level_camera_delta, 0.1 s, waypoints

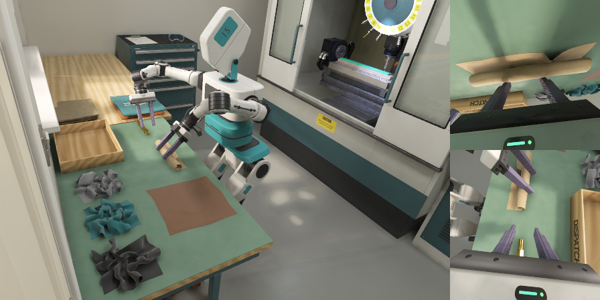R -351 756 1476, 25 87 -43, -87 0 -50, 50. L -247 811 1292, -63 69 -36, 50 0 -87, 79. Base. Camera 837, 4 51 86, 100 -8 0

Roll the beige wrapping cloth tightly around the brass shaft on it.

R500500500501500502500 L513495508500500500500 B500500500
